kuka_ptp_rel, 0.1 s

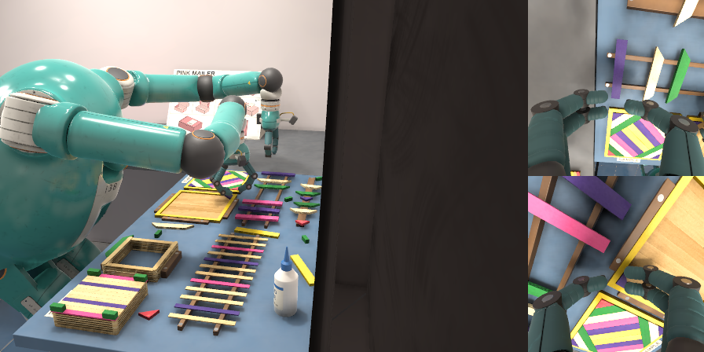R joints 102 28 -66 95 79 -97 -116, 447 51 822, 0 0 -100, -92 -40 0, 21, tips 0 -20 130, 12 18 131, -12 18 131. L joints 89 64 -49 94 -96 101 -50, 549 241 871, 0 0 -100, -14 -99 0, 20, tips 0 19 129, 12 -18 131, -12 -18 131. Torso joints 387. Base. Camera 522 -1040 1272, 1 94 -34, 100 -1 0

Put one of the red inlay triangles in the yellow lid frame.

R: PTP_REL {A1 -0.16, A2 2.03, A3 0.98, A4 -1.03, A5 0.19, A6 -0.11, A7 7.80}
R: GRIP(20.8)
L: PTP_REL {A1 0.02, A2 0.05, A3 0.04, A4 0.05, A5 0.03, A6 0.02, A7 0.01}
